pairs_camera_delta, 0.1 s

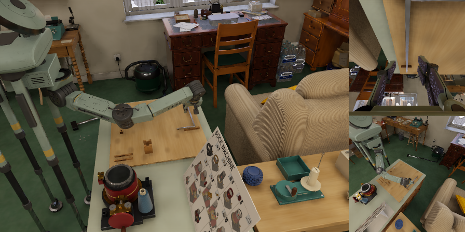R 92 -46 1512, -5 33 94, -99 14 -10, 54. Base. Camera 942, -5 -81 -59

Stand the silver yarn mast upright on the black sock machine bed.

position x=+1 y=+15 z=+11 rotation rx=+0.0 ry=+0.4 rz=+0.3 grip=-24 | base forward=+0 left=+0 turn_left=+0.0
